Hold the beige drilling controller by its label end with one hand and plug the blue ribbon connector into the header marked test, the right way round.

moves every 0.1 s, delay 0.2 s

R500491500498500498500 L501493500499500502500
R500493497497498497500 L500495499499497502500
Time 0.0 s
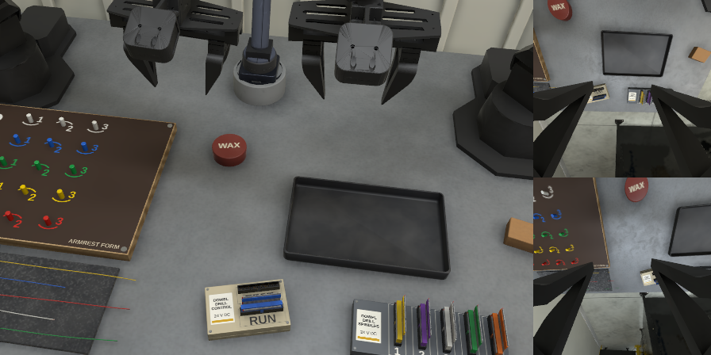C550 R472615385499600501599501487066 L525605369501600501599499486066

R501496493496494495500 L498498496500493503494
R502500488493489493500 L495502492501487504500
R501501482491485490496 L492507488502483504495
R500499479489483488500 L490511486502480504500
R500498477488482487500 L489512486502478505496
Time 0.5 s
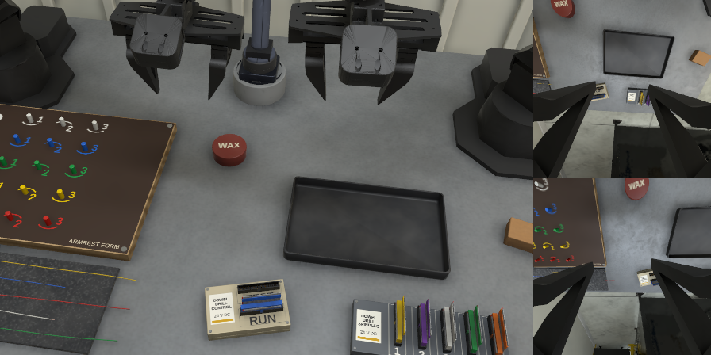C550 R473617384500600500600499493066 L525605369500600501600500492060

R501498477488481487500 L487511485502478505500
R502498478488481487497 L487512485502478505496
R503498478488481487500 L487513484503478505500
R503497478488481487500 L487511484502478506497
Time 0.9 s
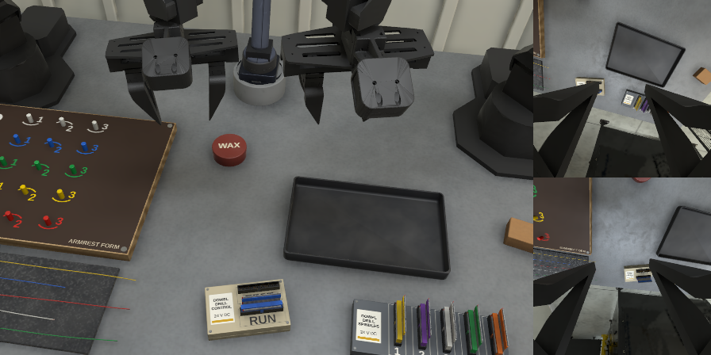C550 R474622377512599491598490515062 L522610364496600504599503517053

R504497478488481487500 L487511484502478505500
R504497478488482486497 L487510484502478505496
R504497478488482486500 L487511484502478505500
R504497478488482486500 L487510483502478506496
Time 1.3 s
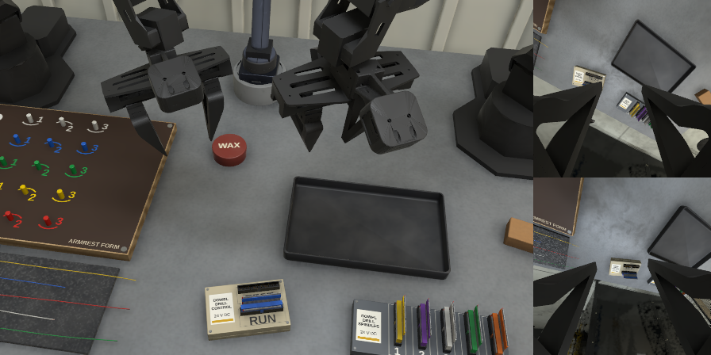C550 R475627370525596486590482539059 L518615360491599506591506541046

R503496478488481487500 L487509482502478506500
R504496478488481487497 L487510482502478505497
R504498477489482487500 L487509483502478505500
R505502477490482487500 L486509483502478506496
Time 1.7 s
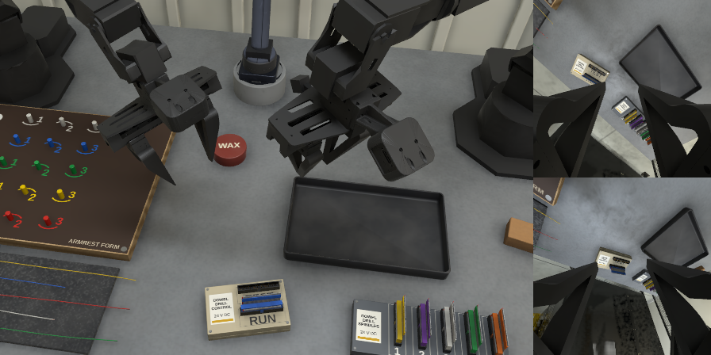C550 R477631363540590483576478561056 L514621355486599507577507563038

R505507477490482488500 L486508483501478506500
R504509477491482488497 L486509482501478506496
R504509477491483488500 L487509483502478505500
R504509477491483489500 L487509483502478505500
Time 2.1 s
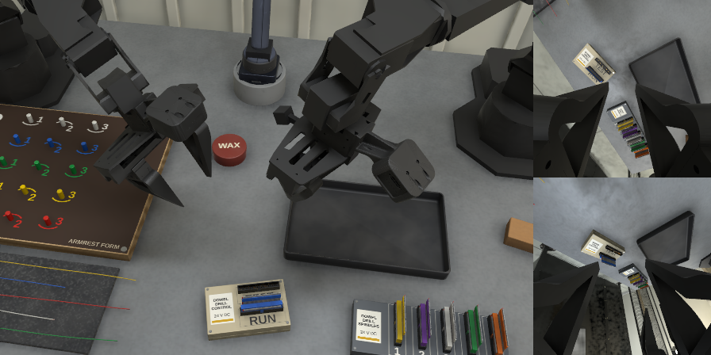C550 R478633356554582484556478580053 L510626350481598506559507581031

R505508476491483489500 L487508482502478506500
R506504475490482488500 L486508482501478506500
R506503476491482488500 L486508481501478506500
R506503476491481488500 L486508482501478505500
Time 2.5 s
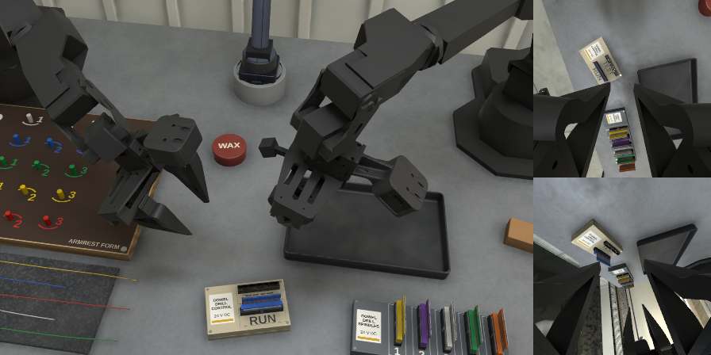C550 R479639349565575489535482592050 L507632346477597504536505593027

R506504477491481488500 L486508481501478506500
R505504477490481488500 L486508481501478506500
R506504478490482488500 L487511482501479505500
R507506479491483489500 L488518484501482505500
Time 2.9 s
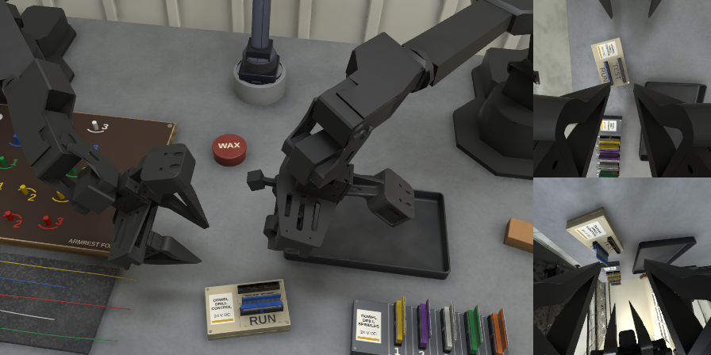C550 R480644343575566499511490599050 L503637341473596501511503599027

R510510483493486491500 L491523487500487504500
R514513490 L494526491
R515511496497496496500 L497523495
R512504499 L498513498
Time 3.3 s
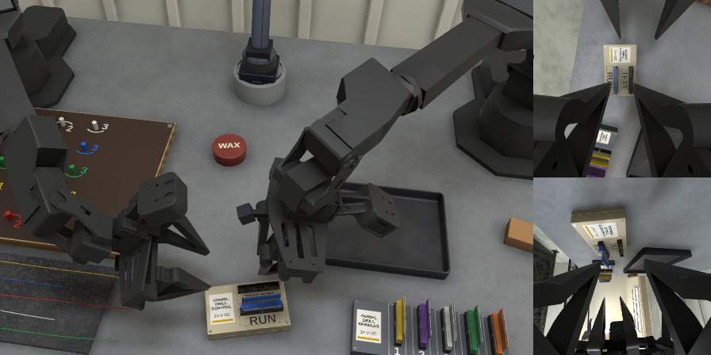C550 R481649337580559508491499600050 L500644336469595497490500599027

L499504499
R506492498
R504490497
hold
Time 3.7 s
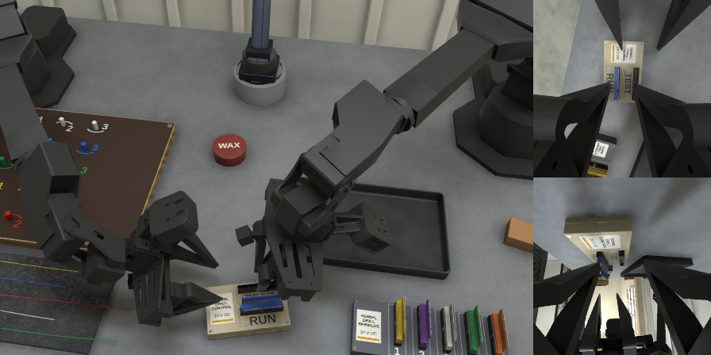C550 R484655336581558511487499599050 L499651335469595496487500599027

hold
R505492492498501496500 L499499497
R508495486499502493500 L500504495500499501496
R512498481499504491500 L500510493500498501500
R513500479500505489500 L500514492
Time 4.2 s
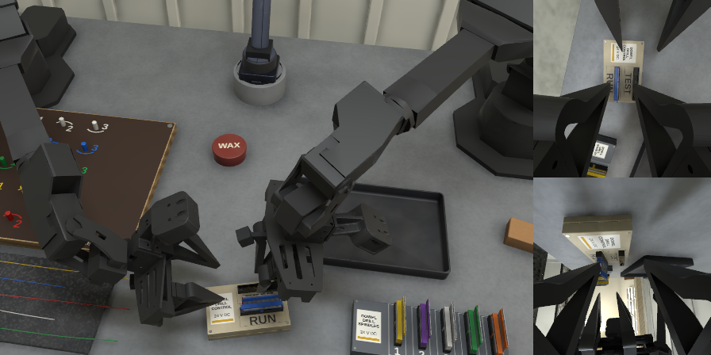C550 R485655336581557511487499599050 L499652335469595496487500599027

R511501482499504491500 L498517494500498501500
R508502487 L496518497
R504505493499501497500 L496515499
R501509498500500500500 L496511499
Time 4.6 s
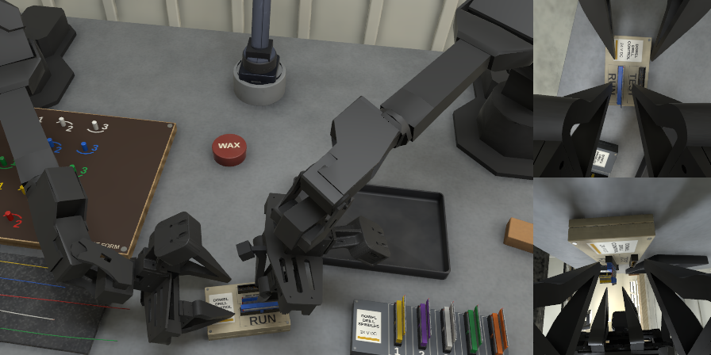C550 R488659332586550509490498600050 L499657334469595496485499599023

R498517501502500502500 L496505500
R496526503502500505500 L496501500
R495527504
R495528504
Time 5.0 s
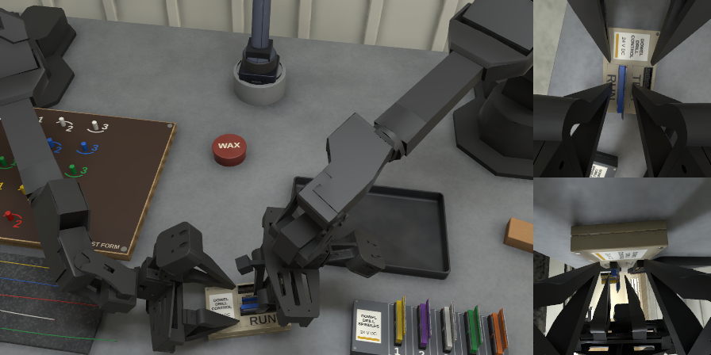C550 R489660331587548509491499600050 L499663333470595496485499599023

hold
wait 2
R492535506504498507500 L499496498
R490542506 L500496497500500501477
R490543506504498508500
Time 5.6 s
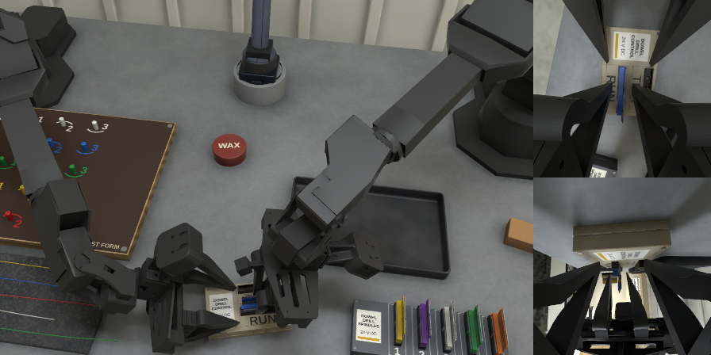C550 R489660330588548508492499600050 L499663333470595496485499599023

hold
hold
hold
hold
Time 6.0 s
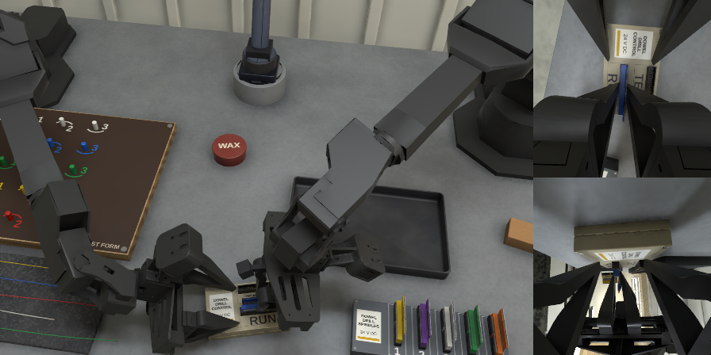C550 R489660330588548508492499600050 L499664333470595497485499599006

L498493498
L496488498498500502500
L495483498497500503500
L495482498
R490542507 L495480498
R492542509 L492469495497500506500
R494542510504498507500 L489458493497500509500
R495542511 L487448491496500511500
L486440490495500512500
R494543511 L486437489
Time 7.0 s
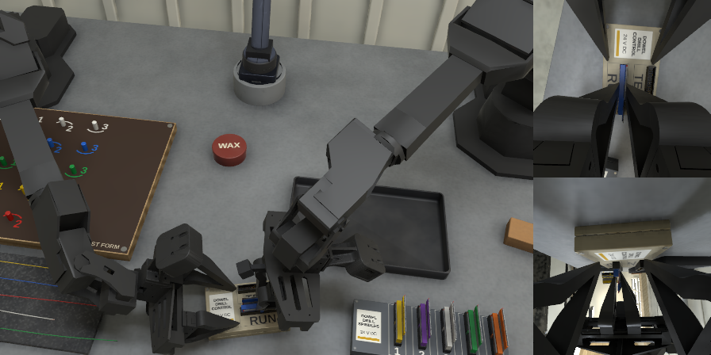C550 R489660330588547508492499600050 L499664333470595498484498599005

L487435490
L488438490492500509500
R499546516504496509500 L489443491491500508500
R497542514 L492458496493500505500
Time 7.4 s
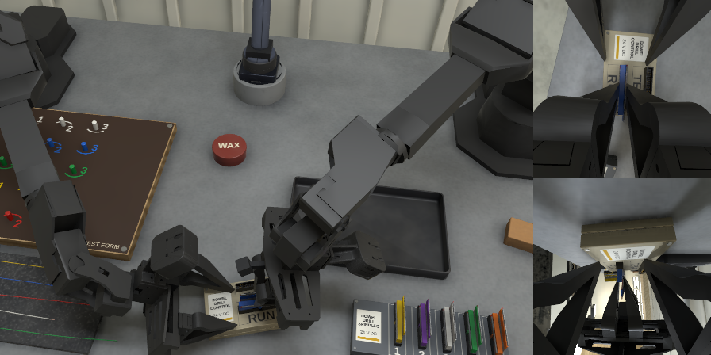C550 R488659329588546507493499600050 L499661333468595500484495599005

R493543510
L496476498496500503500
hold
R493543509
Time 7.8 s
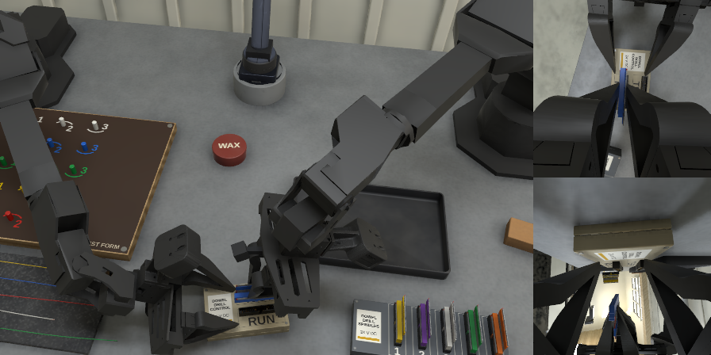C550 R489660330588547508492499600050 L497652331464593495484499599005

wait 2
R491543508 L496480502497500503500
R490543507 L496484507497500502500
L496489513496500501500
L496493517496501501500
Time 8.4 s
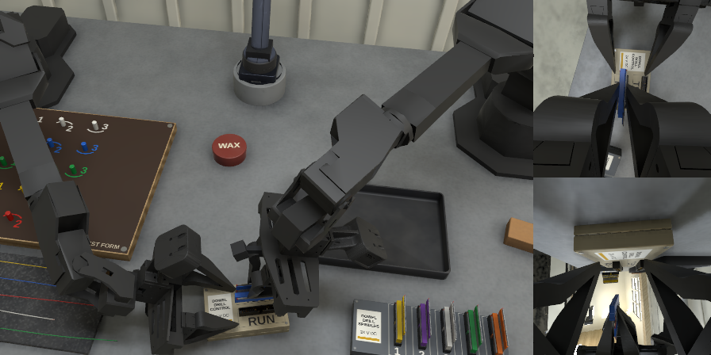C550 R489660330588547508492499600050 L497652331465593494484500599005

L496493518496501501500
L497493517496501500500
L497491514
L497489511496500501500
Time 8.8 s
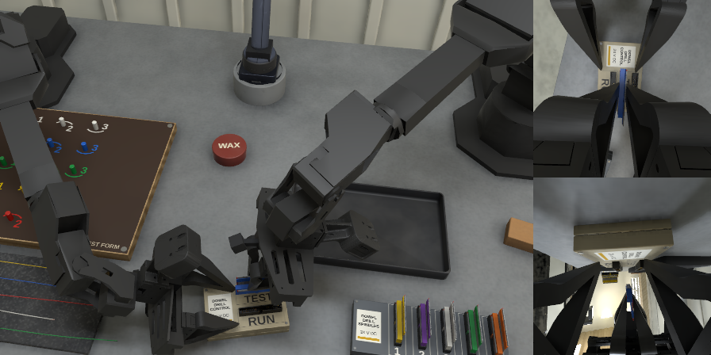C550 R489660330588547508491499600050 L497657337468595494485501599005

L497485506
L497482502
L497480499
hold
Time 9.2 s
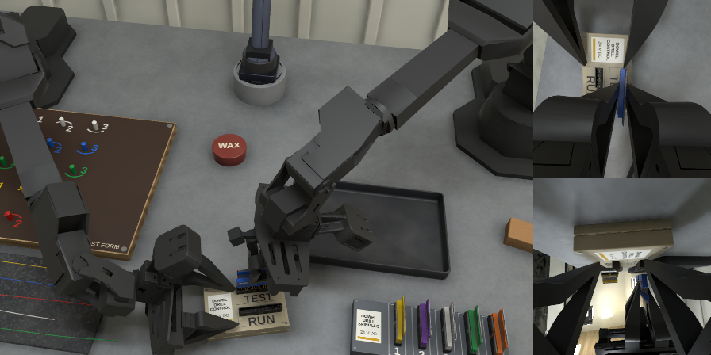C550 R489660330588547508491499600050 L497660341471595494485502599005

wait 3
L499488498499499503500
L500496497500499503500
L500499497
L500499496
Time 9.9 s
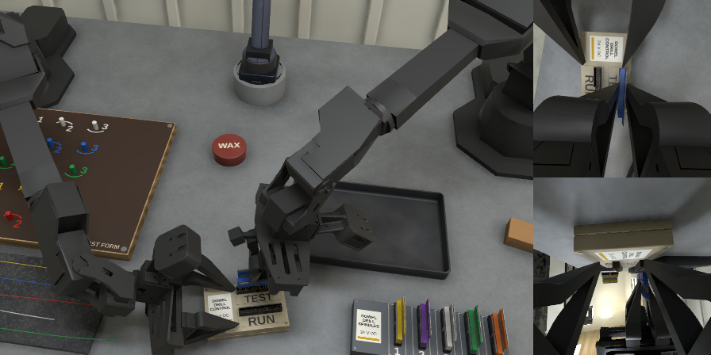C550 R489660330588547508491499600050 L497661341471595494485502599005

L500499497
L499500498
L499500499
L500501499500500500500
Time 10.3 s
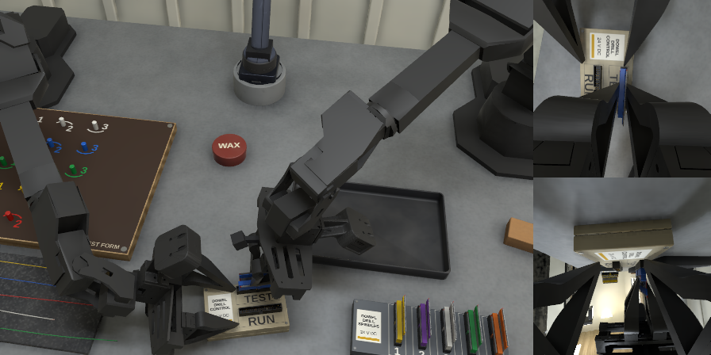C550 R489660330588547508491499600050 L497662341469595494485501599005

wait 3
L507511504502500497500
L513522509504501495500
L518533512505501493500
L522542515507501491500
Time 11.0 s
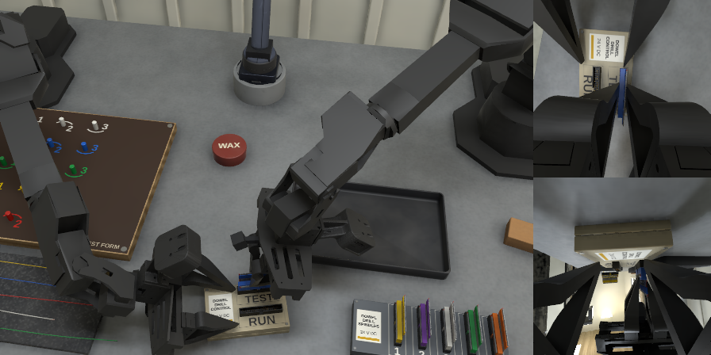C550 R489660330588547508491499600050 L497662341469595494485501599005

L523544515
L523543515
hold
hold
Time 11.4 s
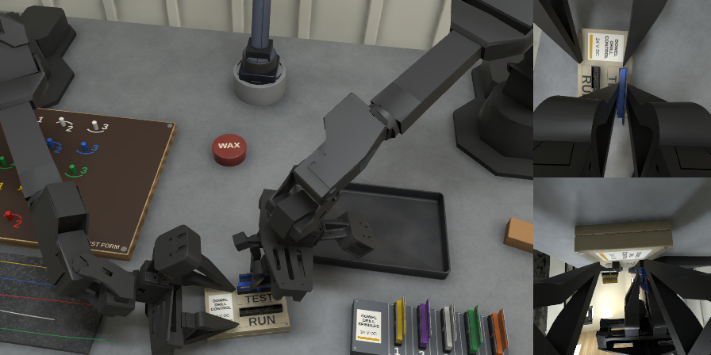C550 R489660330588547508491499600050 L497664341467594493485502599005

hold
L515525511505500493500
L508510507502500497500
L499495501500500501500
L492483497498500503500
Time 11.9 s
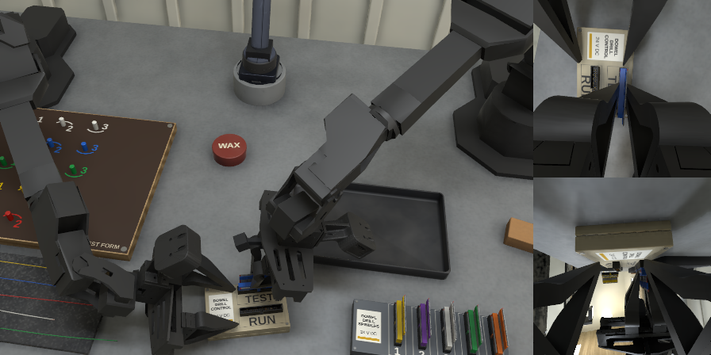C550 R489660330588547508491499600050 L497664341467594493485502599005

L491480496497500504500
L490480496
hold
hold
hold
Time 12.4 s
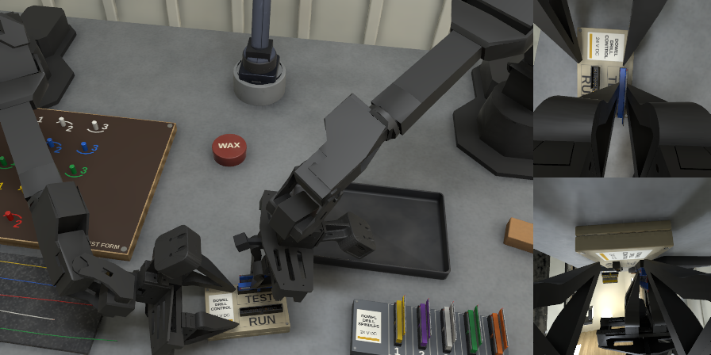C550 R489660330588547508491499600050 L497664341467594493485502599005

L492480496497500504525
R490541506504499507500 L493481496
R492530505503499505500 L495483497
R495517503502499503500 L496482497
R498504501500499501500 L497473497497500505500
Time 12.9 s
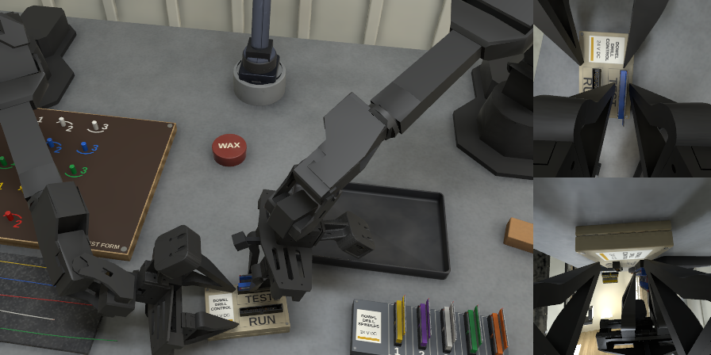C550 R489660330588547508491499600050 L497663341466594492485503599020

R500492500499499500500 L499463498496500506500
R500483499498500499500 L503449500495500507500
R499474499 L507439502494500508500
R497461498 L515437507494500508500
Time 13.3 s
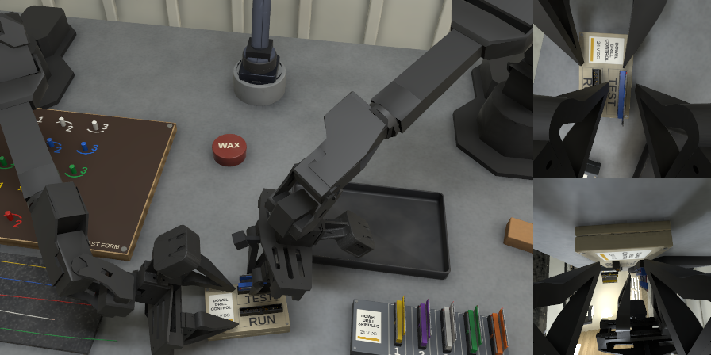C550 R489660330588547509491499600050 L497662341466594492485503599030

R494448497 L522440511494500507500
R488436495 L527443514495500507500
R481431493 L528447514495500507500
R475431492 L526453513
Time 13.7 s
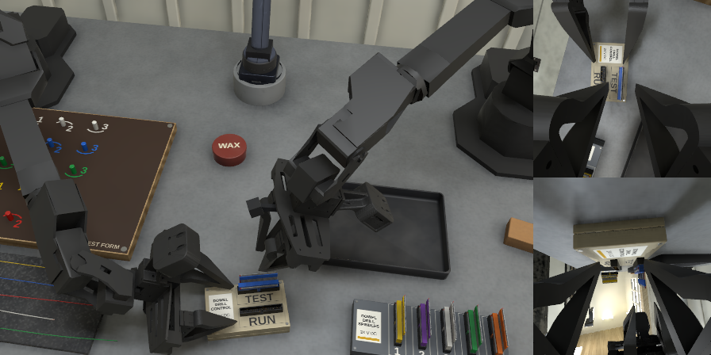C550 R488658331587548510491496600050 L501648343461591489485506599030

R471434493 L521461511496499505500
R474443495 L513471507
R480451497 L507479504
R488461499
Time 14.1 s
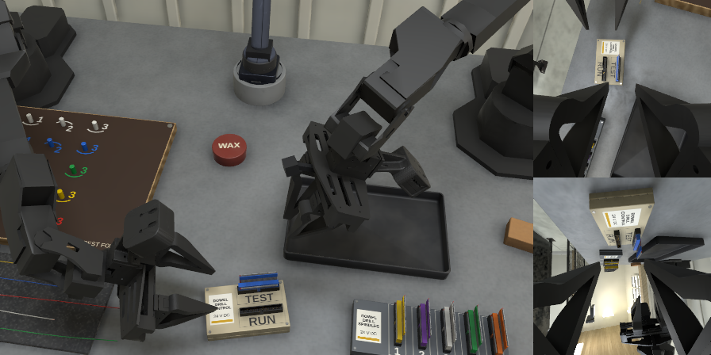C550 R482645329588547509491497600050 L509637347457589486485508598030

hold
hold
hold
L501485500
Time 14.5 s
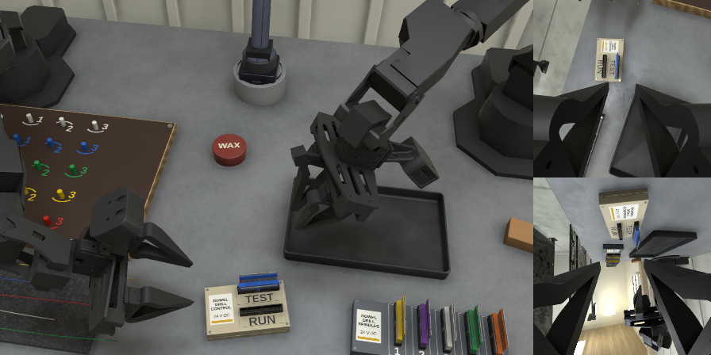C550 R477639328588547509491497600050 L510636348457589486485509598030

hold
hold
hold
hold
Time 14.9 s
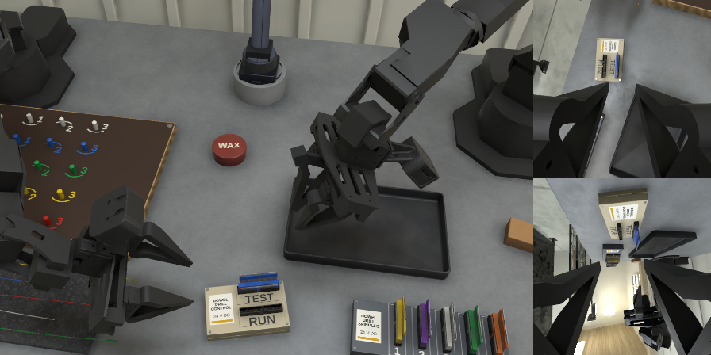C550 R477639328588547509491497600050 L510636348457589486485509598030

hold
L501485500
hold
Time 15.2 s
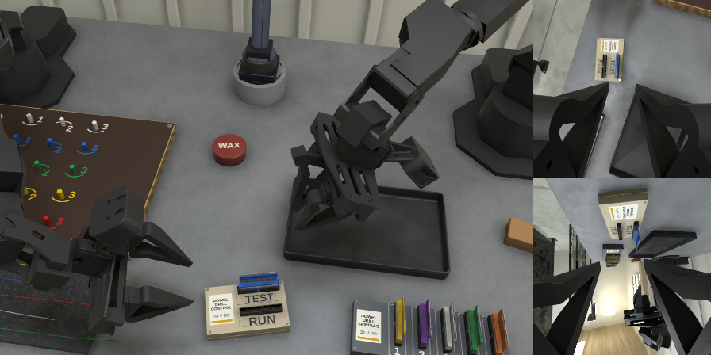C550 R477639328588547509491497600050 L510636348457589486485509598030

hold
hold
hold
hold
hold
hold
hold
hold
hold
hold
hold
hold
R500474501
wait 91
R500476500
hold
hold
hold
hold
hold
hold
hold
hold
hold
hold
hold
hold
hold
hold
hold
hold
hold
hold
hold
hold
hold
hold
hold
hold
hold
hold
hold
hold
hold
hold
hold
hold
hold
hold
hold
hold
hold
done
